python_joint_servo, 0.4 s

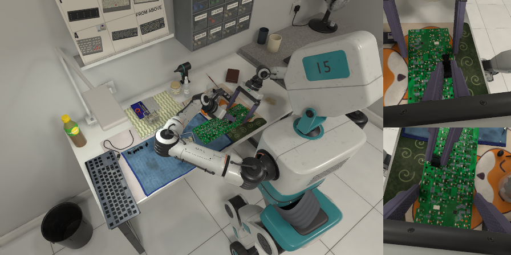R joints 85 35 -88 93 -73 66 -44, 472 -26 16, -7 51 -86, 99 14 0, 119. L joints 98 45 -106 103 129 -50 -39, 434 36 51, -10 -68 -73, -97 -10 22, 16. Torso joints 195. Base. Camera -220 591 1021, 56 -28 -78, -46 -89 -1
right.servo_j([1.482, 0.608, -1.540, 1.624, -1.277, 1.150, -0.774])
right.gripper.move(0.119)
left.servo_j([1.713, 0.785, -1.843, 1.798, 2.257, -0.874, -0.679])
left.gripper.move(0.016)
torso.move(0.195)
base.move(0.000, 0.000, 0.000)

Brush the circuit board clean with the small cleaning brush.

right.servo_j([1.482, 0.607, -1.542, 1.624, -1.281, 1.148, -0.771])
right.gripper.move(0.113)
left.servo_j([1.650, 0.836, -1.841, 1.855, 2.266, -0.787, -0.670])
left.gripper.move(0.008)
